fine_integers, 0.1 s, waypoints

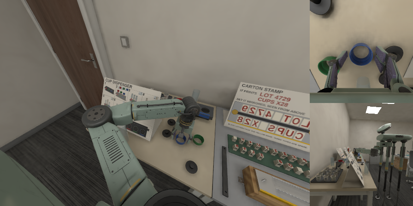R 604 50 29, 0 0 -100, 0 100 0, 76. Base. Head 26 39. Camera 233 38 569, 70 34 -63, 44 -90 0
60383,4959,2906,74,31415,-66,7565,0,0,0,4545,6817

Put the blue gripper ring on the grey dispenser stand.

60385,4963,2925,2,31400,-8,5160,3,45,-8,4529,6819
